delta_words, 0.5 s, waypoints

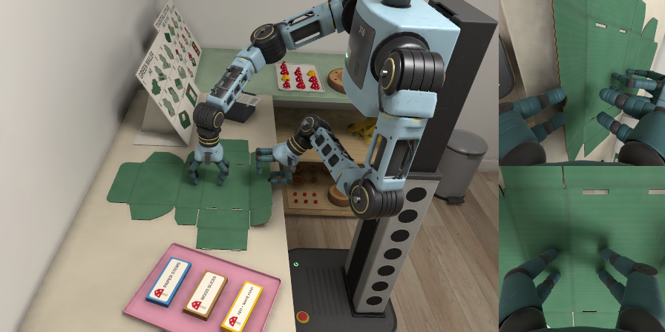R -86 781 973, 0 100 0, 100 0 0, 60, tips 19 -42 131, 19 34 130, -19 34 130, -19 -41 131. L 80 754 961, -61 80 0, -80 -61 0, 40, tips 19 29 113, 19 -28 112, -19 -28 112, -19 28 113. Base. Camera 1558, 3 60 80, 100 -5 0

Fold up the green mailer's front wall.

R right 1 down 11 away 1 tipaway 0 open 12t500498500i500510501m500510501r500497501 L left 21 up 24 near 1 tipleft 1 open 1t500500500i500500500m500502498r500500500 B500500500
